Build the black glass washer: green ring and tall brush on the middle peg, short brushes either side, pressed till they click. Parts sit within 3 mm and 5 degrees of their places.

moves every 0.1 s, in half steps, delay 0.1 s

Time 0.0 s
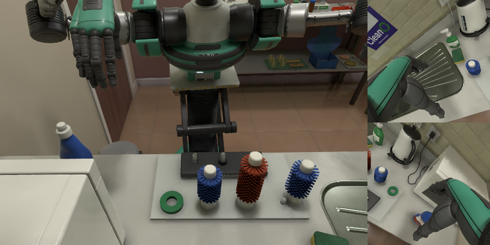C540 R461557358500600500505500400096t515488623i521606624m504606625r487607622l472604602e400553424 L592557351499600500493500600096t515512623i521394624m504394625r487393622l472396602e633559429

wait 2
Ri501500500r500489501l500498501
Ri502500500m501500500r500458494l502476507
Ri502500500m502500500r502437467l506446496
Rm502500500r503449447l507439468
Rr502477457l505461455
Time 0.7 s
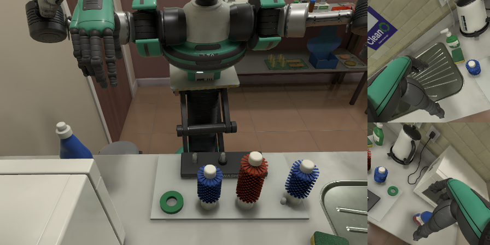C540 R461557358500600500505500400096t515488623i523605624m505606625r488550603l476563606e400553424 L592557351499600500493500600096t515512623i521394624m504394625r487393622l472396602e633559429

Rl501489465
Rr500500496l500500486
Ri501498501r500501495l500501493
R505514493t500506501i500491501m500494500 L512500500
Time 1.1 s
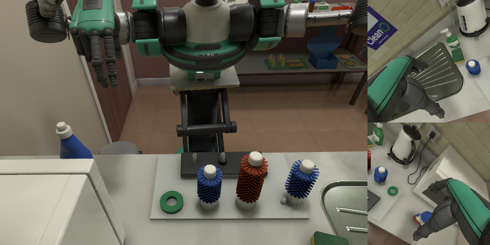C540 R461557358500600500505500400096t515488623i523606624m506606625r490540570l478538563e400553424 L592557351499600500493500600096t515512623i521394624m504394625r487393622l472396602e633559429

R515536484500498500500t500511501i500486501m500488500 L532500501
R525560474t500511501i500488500m500488500 L556500504
R531576463500498500500t500512500i500496500m500488500 L579498503
R535586459500496500500t500506500i500496500m500495500 L579498503
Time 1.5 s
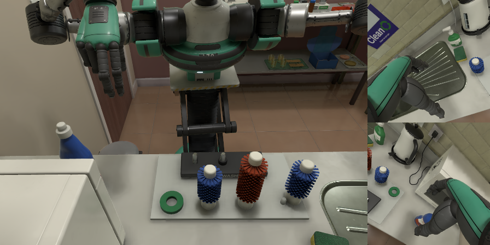C540 R464566354500600500506500400079t515499624i523591625m506594625r490540566l478539559e401556422 L601557351499600500494500600096t515512623i521394624m504394625r487393622l472396602e636560433

R535588459t500505500m500495500 L564500503
R533590459500498498500t500508501i500494500m500496500r500500499 L538500502
R534590457500498498500t500501500i500499500m500498500r500499500e515518474 L516500501
R534588457500496500500r500499500e519516471
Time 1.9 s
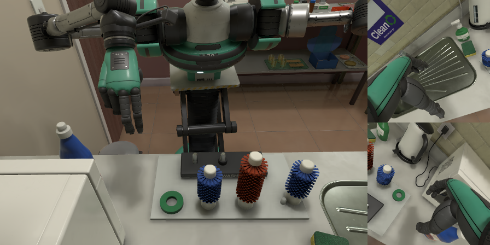C540 R472585345500600501509501400065t515508625i523587626m506588625r490540566l478539559e403561416 L612557352499600500493500600096t515512623i521394624m504394625r487393622l472396602e638561437

R536588457500496500500r500500501e522518469
R536590457t500499500r500501500
R536588457500498500500
R533588459500496500500 L500500502
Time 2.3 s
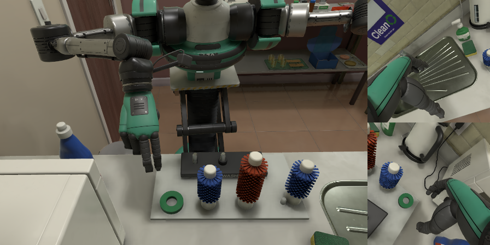C540 R479604336500600502511502401068t515505624i523588626m506588625r490540566l478539559e409565409 L612557352499600500493500600096t515512623i521394624m504394625r487393622l472396602e638561437

R533584459
R526572468498498498500
R515556482
R505534493
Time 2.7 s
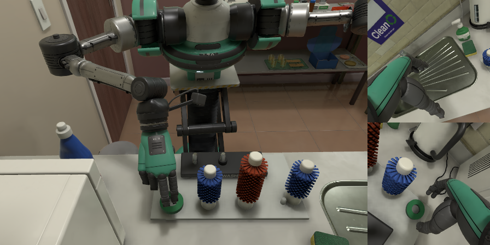C540 R486621329500600502513502401068t515505625i523588626m506588625r490540566l478539559e414571404 L612557352499600500493500600096t515512623i521394624m504394625r487393622l472396602e638561437

hold
hold
hold
hold
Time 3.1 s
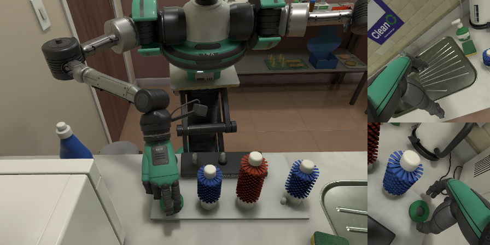C540 R486624328500600502513501401068t515505625i523588626m506588625r490540566l478539559e414572404 L612557352499600500493500600096t515512623i521394624m504394625r487393622l472396602e638561437

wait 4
R498512502
R495524503500500502500
R495530503
R498528502t500502500i500498500m500497500
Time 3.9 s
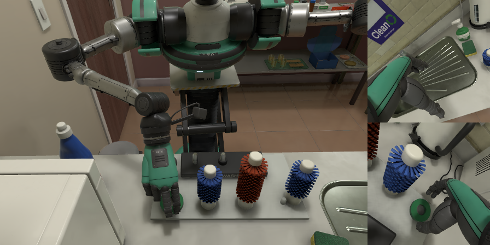C540 R485628329500600501513501401068t515505625i523588626m506588625r490541566l478539559e414573404 L612557352499600500493500600096t515512623i521394624m504394625r487393622l472396602e638561437

R498528502t500503500i500499500m500498500
R500524502t500504500i500499500m500498500r500500497l501501498
R500514500t500501500r500499500l501500500
Rt500504500i500498500m500497500r500500499l501500500
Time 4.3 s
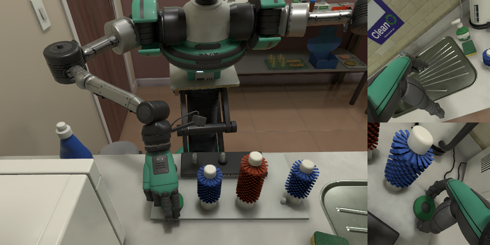C540 R485633329499600501513501401063t515508625i523587626m506585625r490540565l479539558e414575404 L612557352499600500493500600096t515512623i521394624m504394625r487393622l472396602e638561437

Ri500497500r500500498l500500499
R500502502l500500498
Rt500503500i500497500m500496500r500500497l500500498
Rt500503500r500501498l500501498
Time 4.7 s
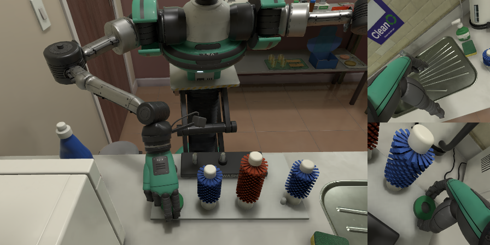C540 R485633329499600501513501401057t515512625i523583626m506584625r490540562l479539557e414575404 L612557352499600500493500600096t515512623i521394624m504394625r487393622l472396602e638561437

Ri500498500r500501498
Rt500503500i500498500m500496500
Rm500496500
Ri500497500
Rm500496500
Rt500503500
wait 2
R500488502
R500474502
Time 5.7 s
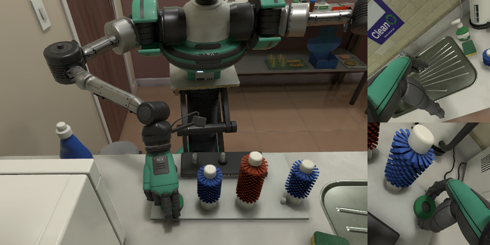C540 R485632329499600501513501401053t515513625i524582626m506581626r490541561l478540555e414575404 L612557352499600500493500600096t515512623i521394624m504394625r487393622l472396602e638561437

R500460500t500504499
R500452500
R501432504
R502418513
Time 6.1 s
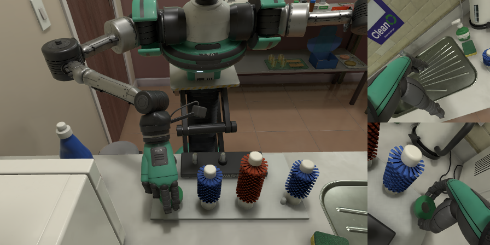C540 R485622329500600501513501401053t515513624i524581626m506581626r490541561l478540555e414571404 L612557352499600500493500600096t515512623i521394624m504394625r487393622l472396602e638561437

R508426534e493468507
R518450558e490472510
R526474575
R533486583
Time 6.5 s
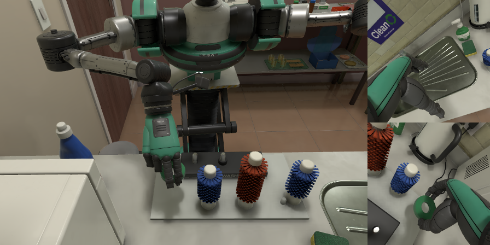C540 R489610340500600501513501401053t515513624i524581626m506581626r490541561l478540555e411566406 L612557352499600500493500600096t515512623i521394624m504394625r487393622l472396602e638561437

R551498582
R573498573
R591496550502500502500
R597498527
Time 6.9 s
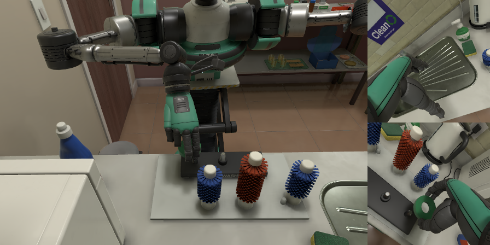C540 R503610355499600501513501401053t515513624i524581626m506581626r490541561l478540555e417564402 L612557352500600500493500600096t515512623i521394624m504394625r487393622l472396602e638561437

R593508514
R578520509
R548532506
R522536502
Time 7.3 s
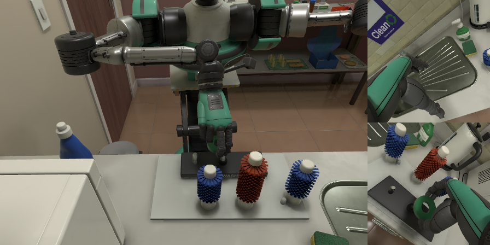C540 R519613357499600502513502401053t515513624i524581626m506581626r490541561l478540555e431565393 L613557352499600500493500600096t515512623i521394624m504394625r487393622l472396602e638561437

R506526501
hold
hold
hold
R502512498
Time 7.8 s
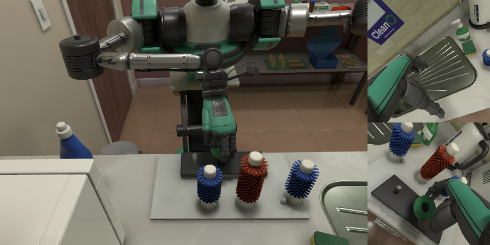C540 R520617357499600502513502401053t515513624i524581626m506581626r490541561l478540555e432566393 L612557352499600500493500600096t515512623i521394624m504394625r487393622l472396602e638561437

R503524496
R503530496
R500530498
R500526500
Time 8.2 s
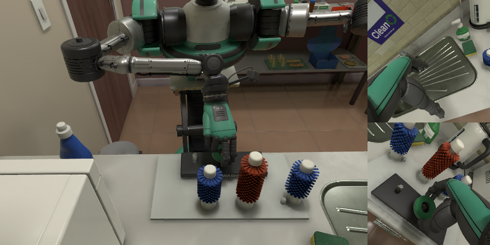C540 R520622356499600502513502401053t515513624i524581626m506581626r490541561l478540555e433569392 L612557352499600500493500600096t515512623i521394624m504394625r487393622l472396602e638561437

R500520500
R500518500
R500516500
R500510500
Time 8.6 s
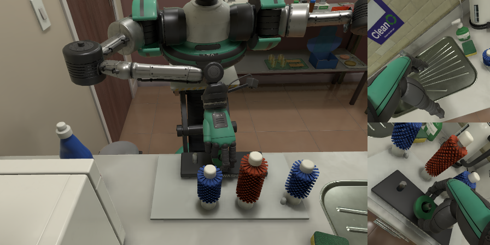C540 R520626356499600502513502401053t515513624i524581626m506581626r490541561l478540555e433571392 L612557352499600500493500600096t515512623i521394624m504394625r487393622l472396602e638561437

hold
hold
Rt501503500
R500498500t500501500i500499500m500499500
Rt500499500i500501500m500501500
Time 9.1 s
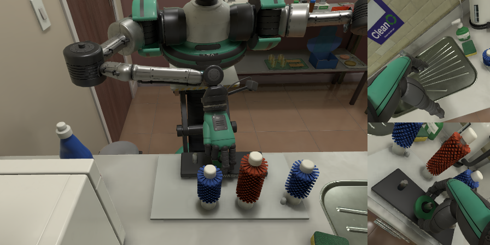C540 R520627356499600502513502401053t515513624i524581626m506581626r490541561l478540555e433571392 L612557352499600500493500600096t515512623i521394624m504394625r487393622l472396602e638561437

Rt500499500i500502500m500502500
R500498502t500498500i500503500m500502500
Rt500497500i500503500m500504500r500500501
Rt500496500i500503500m500504500r500500502l500500502
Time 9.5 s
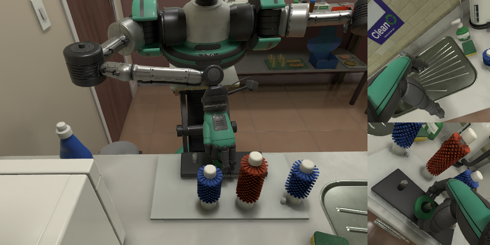C540 R520627356499600502513502401057t515511624i524584626m506583626r490541561l478540555e433571392 L612557352499600500493500600096t515512623i521394624m504394625r487393622l472396602e638561437

Rl500499503
R500492500t500498500r500500502
R500480500r500500502l501499502
R500462500r500500502
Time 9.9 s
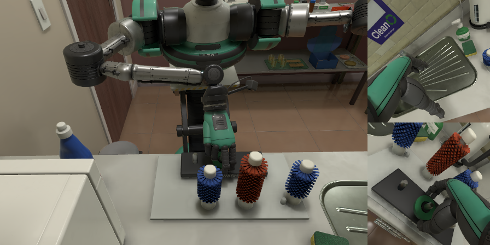C540 R520626356499600502513502401063t515508624i524586626m506586626r490541564l478539558e433570392 L612557352499600500493500600096t515512623i521394624m504394625r487393622l472396602e638561437

R500446500
R498428502r500499501l500500501
R498408502e497454506
R500394500
